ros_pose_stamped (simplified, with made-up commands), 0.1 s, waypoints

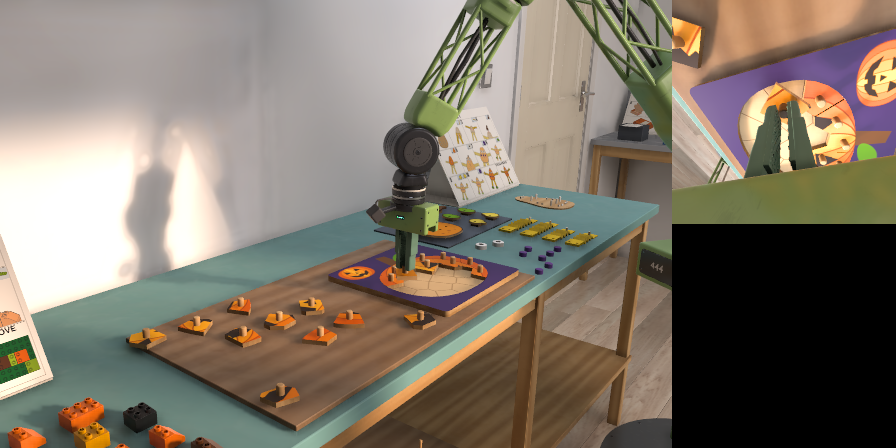R 780 -87 60, 1 0 -100, 53 -85 0, 10. Base. Camera 1265 1012 497, -29 -92 -28, -96 30 0
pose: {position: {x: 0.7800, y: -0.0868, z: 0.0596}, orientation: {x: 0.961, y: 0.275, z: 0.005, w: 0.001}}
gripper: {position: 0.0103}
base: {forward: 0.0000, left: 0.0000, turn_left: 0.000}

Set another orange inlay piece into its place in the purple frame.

pose: {position: {x: 0.7346, y: -0.1159, z: 0.0602}, orientation: {x: 0.976, y: 0.216, z: 0.002, w: 0.002}}
gripper: {position: 0.0082}
